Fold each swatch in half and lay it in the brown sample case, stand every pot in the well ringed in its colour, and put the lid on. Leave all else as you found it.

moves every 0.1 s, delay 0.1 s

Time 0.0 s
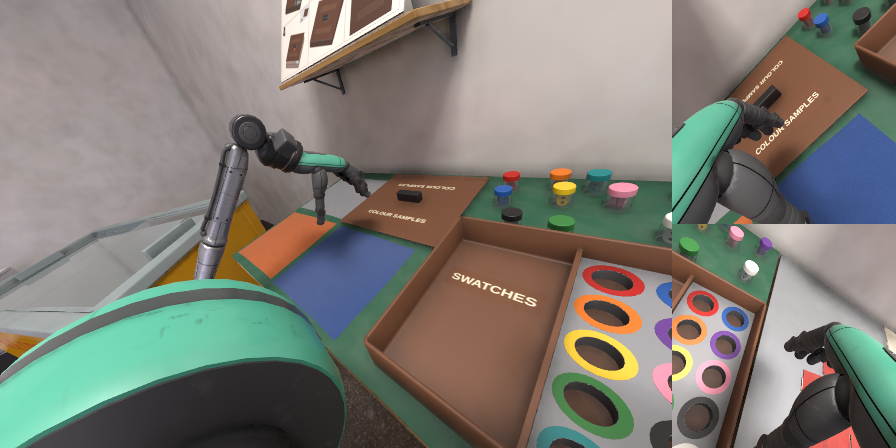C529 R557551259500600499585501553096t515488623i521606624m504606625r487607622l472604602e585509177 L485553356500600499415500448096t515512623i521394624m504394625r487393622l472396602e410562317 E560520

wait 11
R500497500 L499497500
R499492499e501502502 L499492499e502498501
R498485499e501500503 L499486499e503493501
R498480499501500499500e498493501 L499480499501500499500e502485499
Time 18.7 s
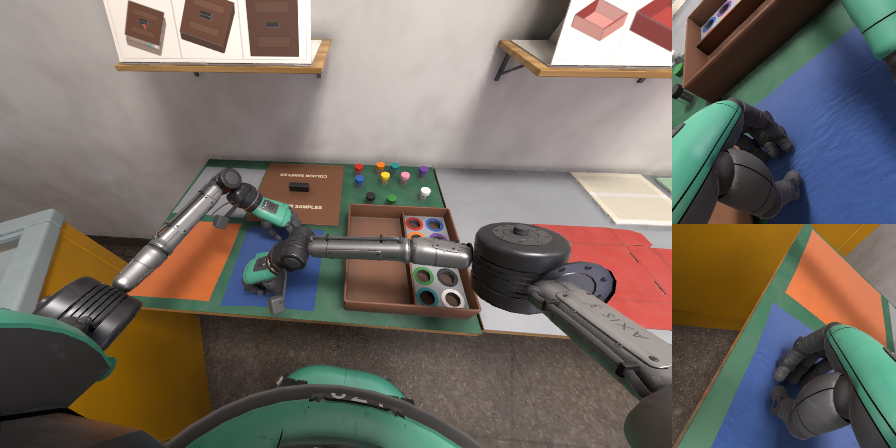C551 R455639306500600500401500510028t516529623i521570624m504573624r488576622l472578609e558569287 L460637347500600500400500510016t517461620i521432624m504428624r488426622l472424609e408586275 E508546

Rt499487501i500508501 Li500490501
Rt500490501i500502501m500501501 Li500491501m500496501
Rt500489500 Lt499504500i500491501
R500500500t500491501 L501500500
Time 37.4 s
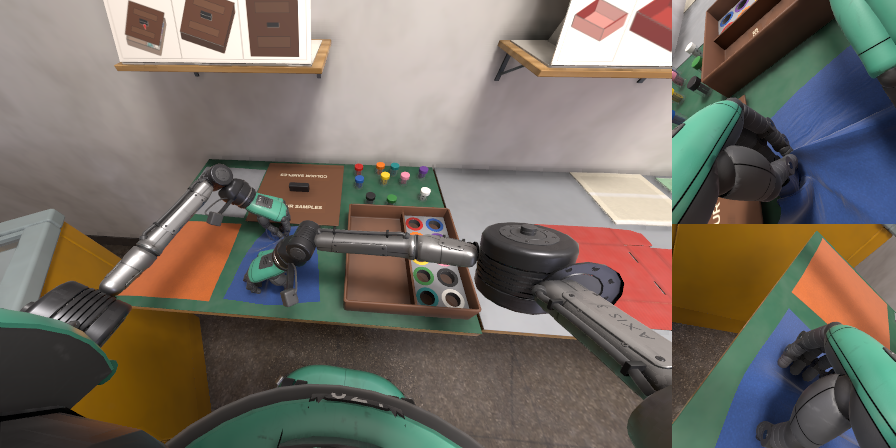C551 R457639307500600500400500501058t515510624i521581626m504583625r487582622l473585610e559569287 L458632348502600500400502501000t520449620i519439625m505462620r488452622l473449609e405585273 E508546

Ri500495500m500495500r500495500l500497500
Rt500505500i500495500m500495500r500495500l500496500
Rt500501500i500495500m500495500r500495500l500495500
Ri500494500m500495500r500495500
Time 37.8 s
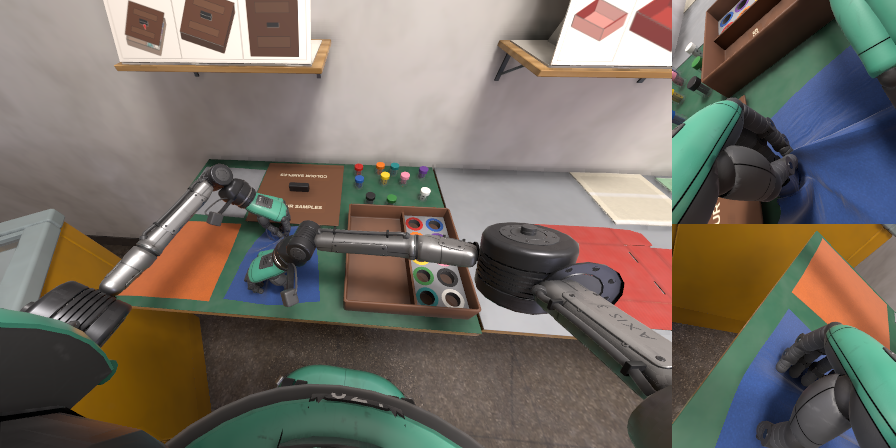C551 R457639307500600500400500501052t515510625i521575626m504580625r487576622l473580609e559569287 L458632348502600500400502501000t520449620i519439625m505462620r488452622l473449609e405585273 E508546

Ri500494500m500494500r500494500l500496500
Rt500501500i500494500r500494500l500495500
Ri500494500m500494500r500494500
Ri500493500m500494500r500494500l500496500
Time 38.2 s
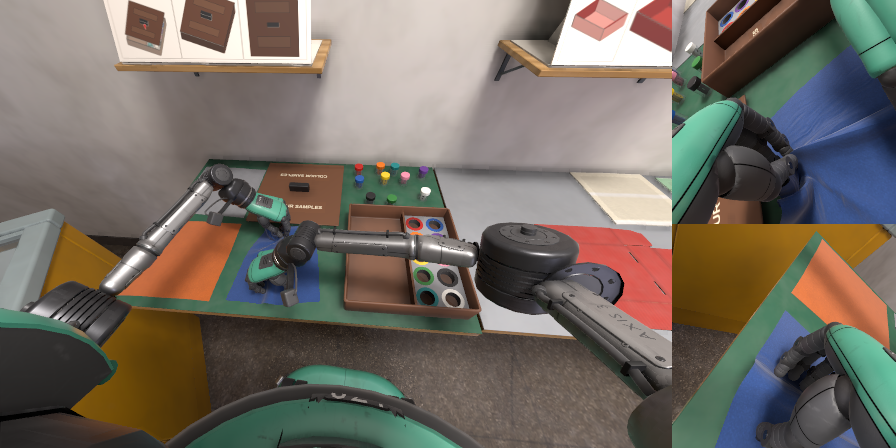C551 R457639307499600500400499501048t515509625i521569626m504575626r487568622l473573609e560569287 L458632348502600500400502501000t520449620i519439625m505462620r488452622l473449609e405585273 E508546

Ri500492500m500494500r500494500l500495500
Ri500497499m500494500r500494500
Rm500494500r500494500l500495500
Rm500494500r500494500l500495500
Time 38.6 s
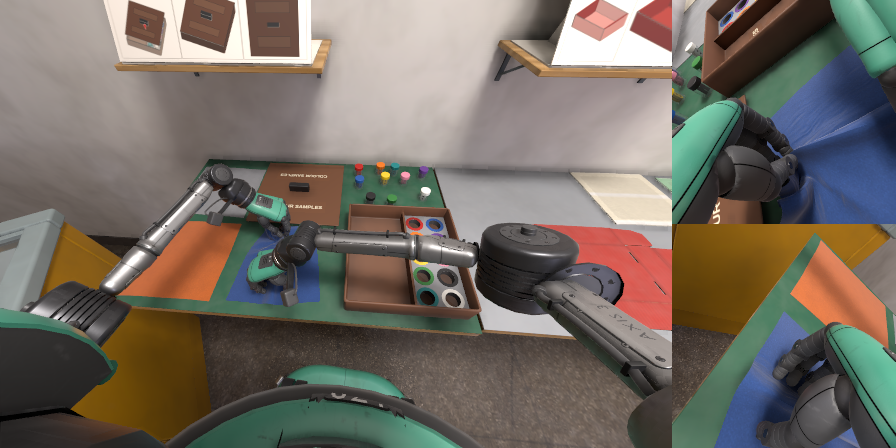C551 R457639307499600500400499501043t515510625i521568627m504568626r487562622l473568609e560569287 L458632348502600500400502501000t520449620i519439625m505462620r488452622l473449609e405585273 E508546

Rm500494499r500494500l500495500
Rt500505500i500499500m501498499r500502500l500496500
Rt500513499i500495499m501497499r500503500
Rt501520498i500490498m500497499r500503500l500498500
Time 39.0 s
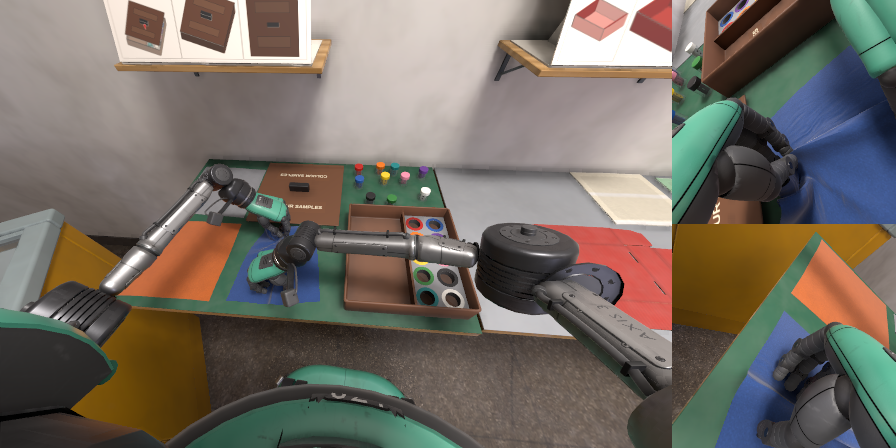C551 R457639307499600500400499501037t515512624i521566625m504563625r487556622l473563609e560569287 L458632348502600500400502501000t520449620i519439625m505462620r488452622l473449609e405585273 E508546

Rt501525495i499487496m500494498r500499500l500498500
Rt501524495i499490497m500494498r500497500l500497500
Rt501516496i500493498m500494499r500495500l500495500
Ri500495500m500495500r500495500l500495500
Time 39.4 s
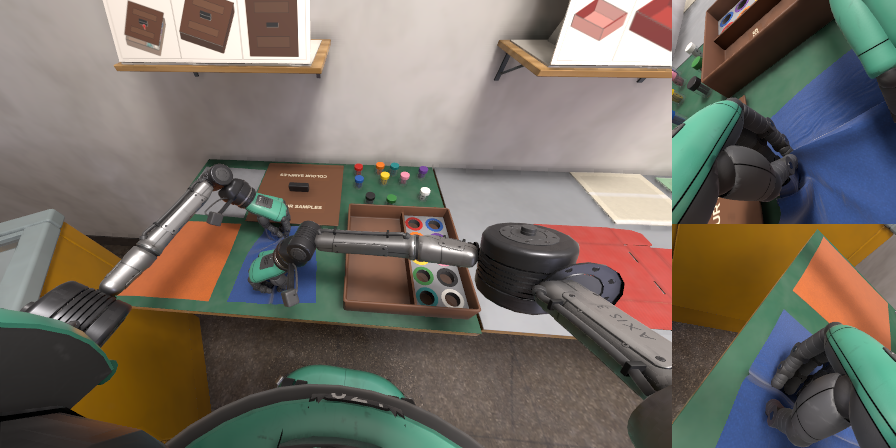C551 R458640307500600500400500501006t516534621i520554622m504558623r487557622l472560609e559569287 L458632348502600500400502501000t520449620i519439625m505462620r488452622l473449609e405585273 E508546

Rt500504500i500495500m500495500l500496500
Rt500506499i500494499m500495499r500496499l500496500
Rt501508498i500493498m500494499r500495500l500495500
Rt501509498i499492498m500494499r500495500l500495500
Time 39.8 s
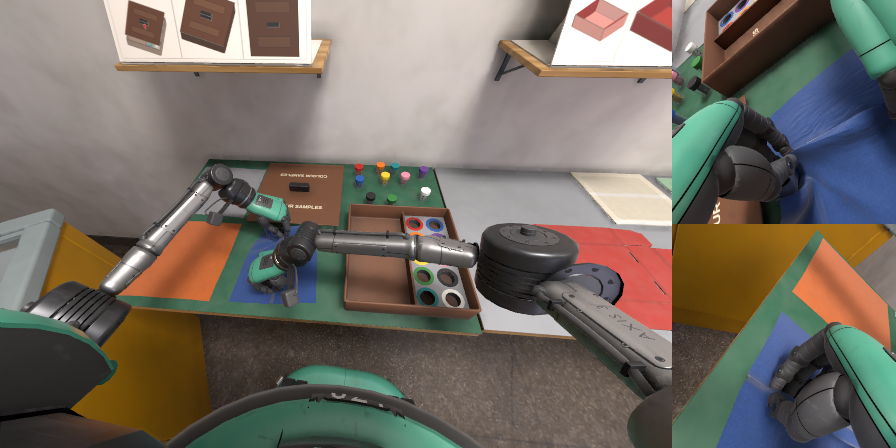C551 R458640307499600500400499501000t516537621i521552624m504553624r487551622l472554609e560569287 L458632348502600500400502501000t520449620i519439625m505462620r488452622l473449609e405585273 E508546

Rt500510497i499491498m501494499
Rt500511496i499490497m501494498
Rt501513496i499489497m501493498
Rt501514495i499489496
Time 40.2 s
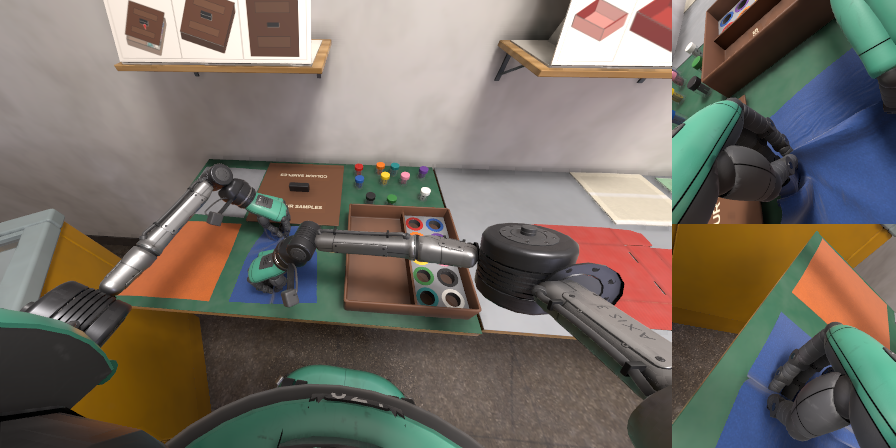C551 R457639307499600500400499501000t516536622i521550625m504550624r487547622l472549609e560569287 L458632348502600500400502501000t520449620i519439625m505462620r488452622l473449609e405585273 E508546

Rt501515495m500493498
Rt501517495i500488496m500493498
L500499500
R502498501 L501496500
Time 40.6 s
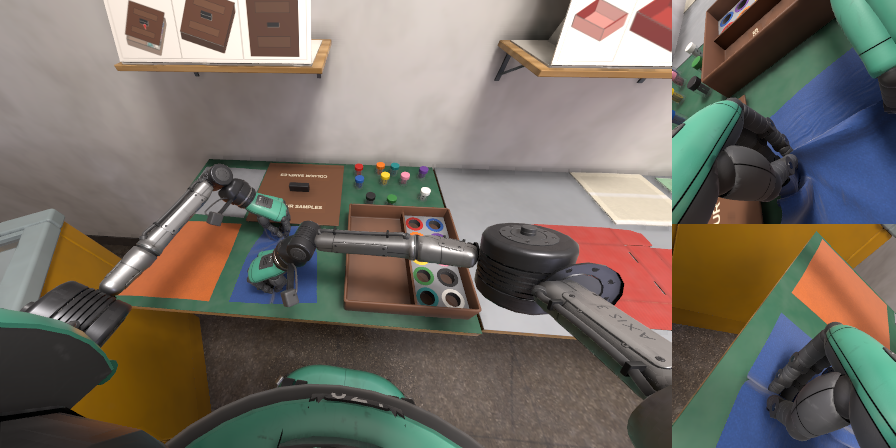C551 R457639307499600500400499501000t516535623i521550625m504548625r487547622l472549609e560569287 L458632348502600500400502501000t520449620i519439625m505462620r488452622l473449609e405585273 E508546

R502495501t501518494i498487495m501493497 L501493501
R500491501 L501491501
R499487500 L501489500
R500485499t500519493 L501488499
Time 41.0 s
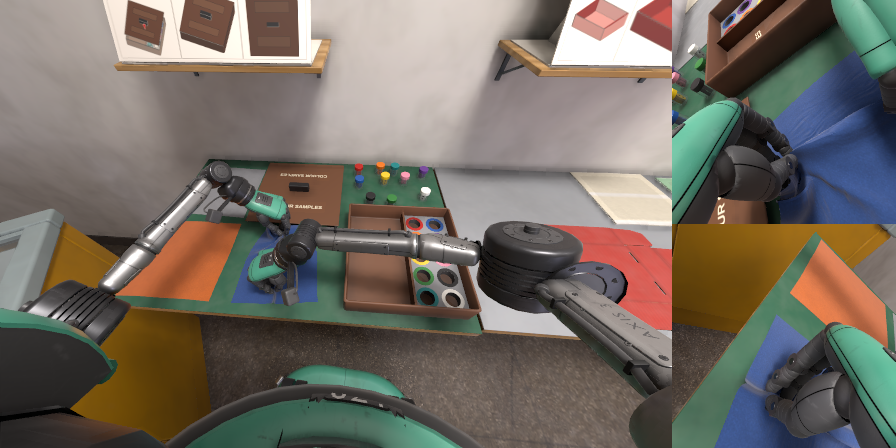C551 R458637307499600500400499501000t517535624i524549625m505549626r487547622l472549609e560568287 L458630348502600500400502501000t520449620i519439625m505462620r488452622l473449609e405585273 E508546

R500485499m500492496 L501487500
R500484500500501500500 L502486500
R500483500 L502485501500501500500
R501482500500501500500 L502485501
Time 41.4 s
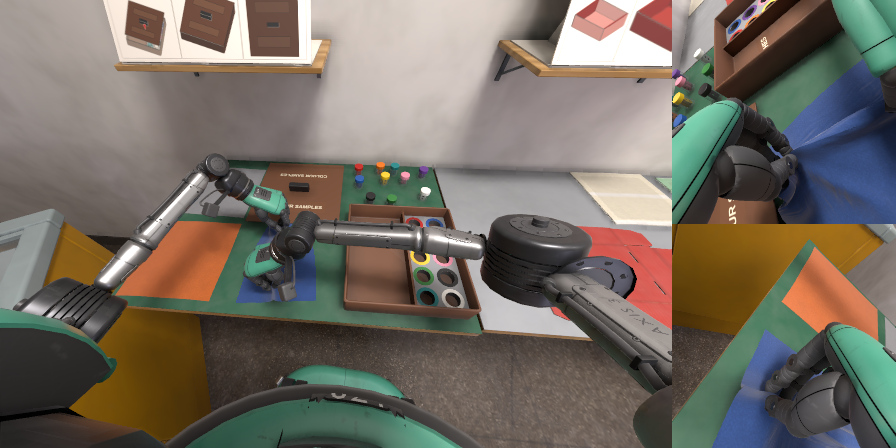C551 R458631307499600500400499501000t517535624i524549625m505548626r487547622l472549609e561566289 L458624348501600500400501501000t520449620i519439625m505462620r488452622l473449609e404584274 E508546

R501482500500501500500t500520493e504489504 L502484501500501500500
R501480500 L503483500500501500500
R501480500499501500500 L503483500500502500500
R501480500499502500500 L503484501
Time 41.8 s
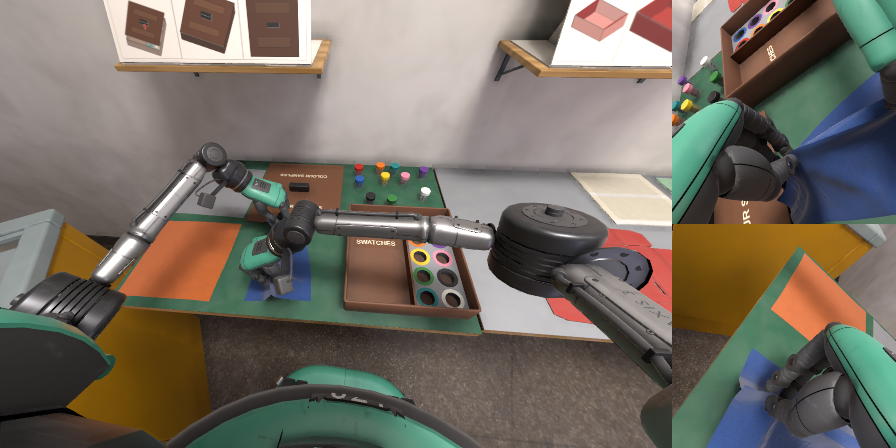C551 R458623307499600500400499503000t517535624i524549625m505548626r487547622l472549609e563562290 L460617348501600500400501503000t520449620i520439625m505462620r488452622l473449609e404582276 E508546

R501481501 L504483501500501500500
R501481501500501500500 L504484501
R502481501500501500500 L504484501500501500500
R502481501500502500500 L504485501
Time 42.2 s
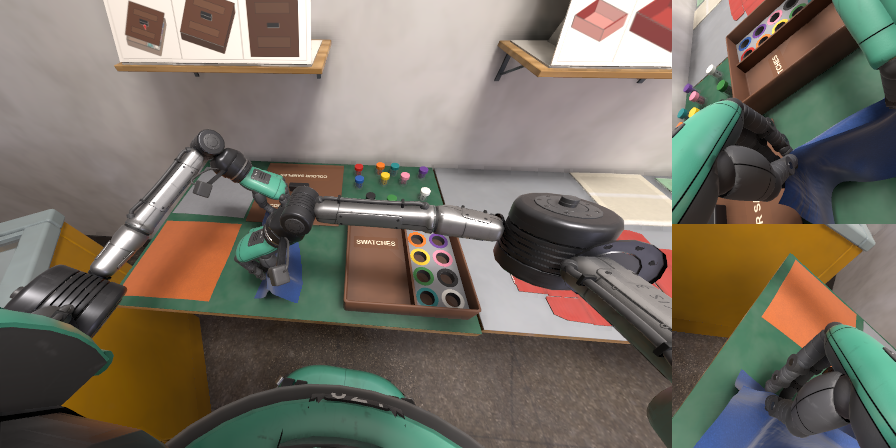C551 R458616308499600500400499505000t517535624i524549625m505549627r487547622l472549609e564559291 L461612348501600500400501505000t520449620i520439625m505462620r488452622l473449609e404581278 E508546

R502483501 L504485500500501500500
R502484501 L504486501500501500500
R502485501500501499500 L504487501
R502486501 L504488501500501500500
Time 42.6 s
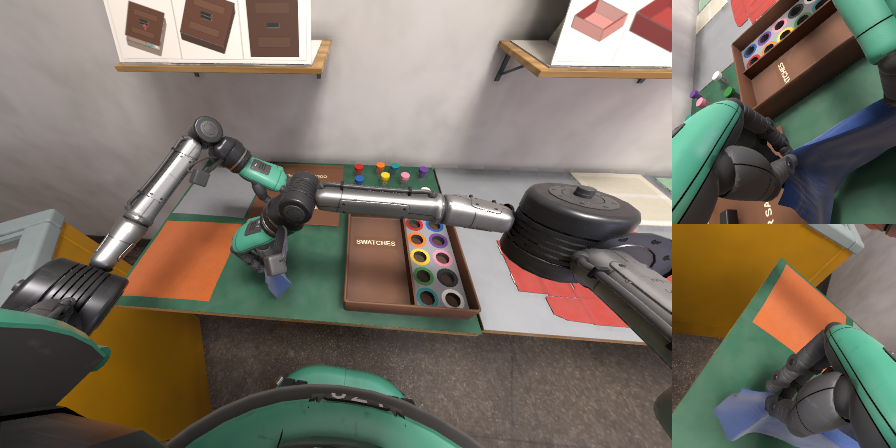C551 R459609308499600500400499507000t517535624i524549625m505549627r487547622l472549609e566556292 L462606349501600500400501506000t520449620i520439625m505462620r488452622l473449609e405579280 E508546

R501487501500501500500 L503489500
R501489500 L503491500500501500500
R502491500e502493502 L503492501
hold
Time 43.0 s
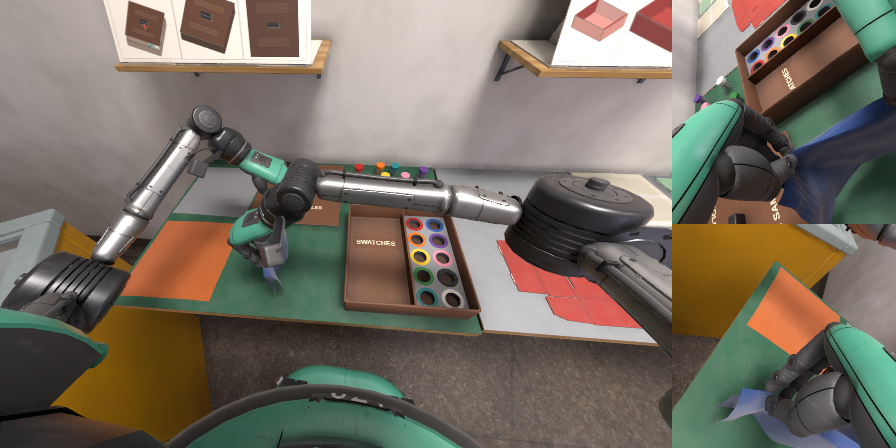C551 R460603309500600500400500508000t517535624i524549625m505549627r487547622l472549609e567553293 L464601349501600500400500507000t520449620i520439625m505462620r488452622l473449609e406578282 E508546

hold
R500499500
hold
hold
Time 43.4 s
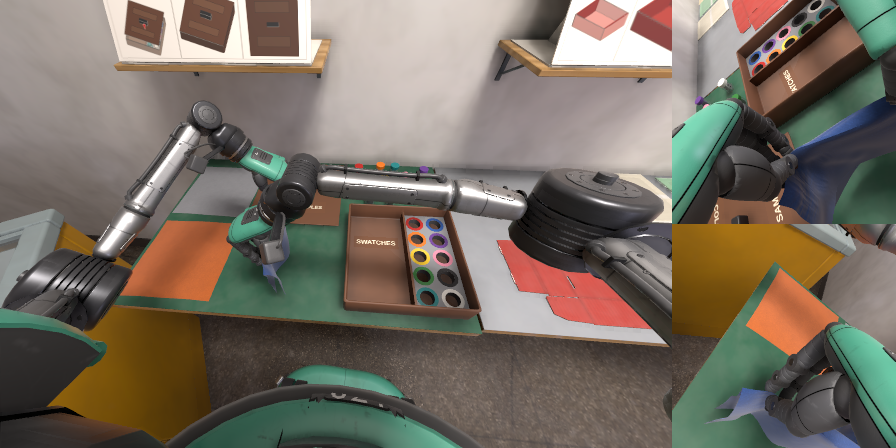C551 R460602309500600500400500508000t517535624i524549625m505549627r487547622l472549609e567552293 L464600349500600500400500507000t520449620i520439625m505462620r488452622l473449609e406578282 E508546

hold
hold
hold
hold
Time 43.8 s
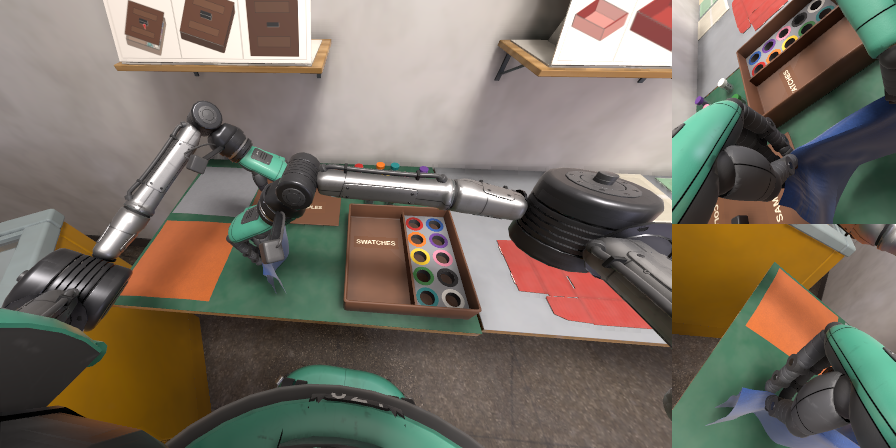C551 R460602309500600500400500508000t517535624i524549625m505549627r487547622l472549609e567552293 L464600349501600500400500507000t520449620i520439625m505462620r488452622l473449609e406578282 E508546

hold
hold
hold
R504500500 L504499500
R508500500 L508499500
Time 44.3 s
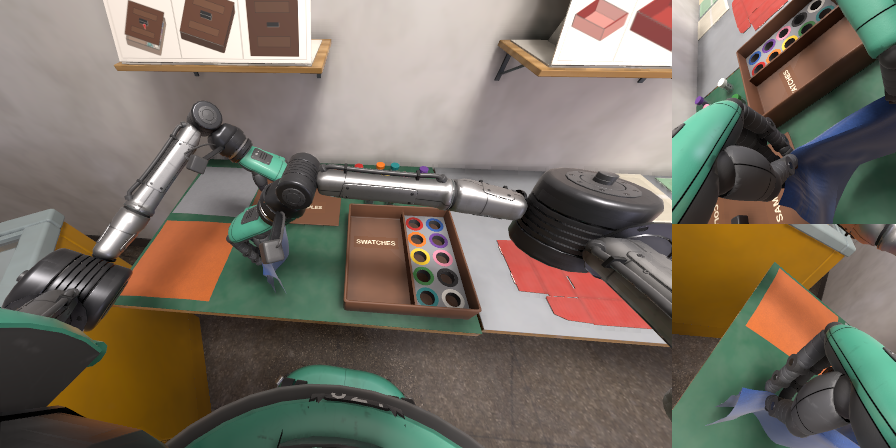C551 R460602309500600500400500508000t517535624i524549625m505549627r487547622l472549609e567552293 L464600349500600500400500507000t520449620i520439625m505462620r488452622l473449609e406578283 E508546

R512500500500501500500 L512500500
R513500500 L513500500
R514500501 L514500501
R514500500 L515500501
